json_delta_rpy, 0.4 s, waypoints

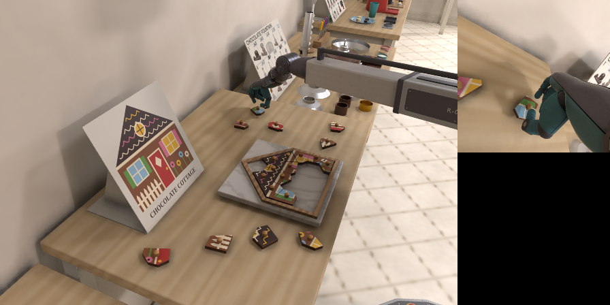R 926 -23 28, 0 0 -100, 100 -6 0, 10, tips 17 27 104, 17 69 106, 6 36 86, -9 31 78, -18 32 70. Base. Camera 29 1027 721, 59 -59 -55, -69 -72 4

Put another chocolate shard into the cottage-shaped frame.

{"arm": {"position": {"x": -0.9, "y": -1.8, "z": -16.3}, "grip": 0.03, "thumb": {"thumb_x": 1.0, "thumb_y": 5.0, "thumb_z": 0.0}, "index": {"index_x": 1.3, "index_y": -7.0, "index_z": -1.4}, "middle": {"middle_x": 0.0, "middle_y": 0.0, "middle_z": -0.2}, "ring": {"ring_x": 0.0, "ring_y": 0.0, "ring_z": -1.2}, "little": {"little_x": 0.3, "little_y": 0.1, "little_z": 0.3}}, "base": {"forward": -0.1, "left": 0.0, "turn_left": 0.0}}
